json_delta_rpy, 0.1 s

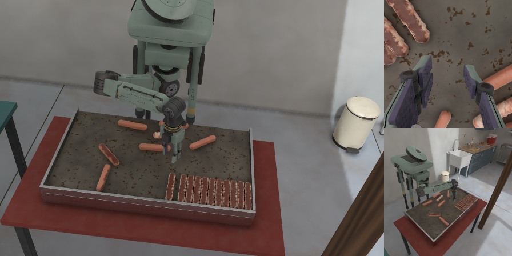R 657 80 86, 1 0 -100, -53 -85 -1, 43. Base. Camera 1789 153 1284, -74 0 -68, -8 99 9

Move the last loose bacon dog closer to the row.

{"arm": {"position": {"x": -16.4, "y": -2.3, "z": 0.3}, "rotation": {"roll": -0.1, "pitch": 0.1, "yaw": -3.8}}}
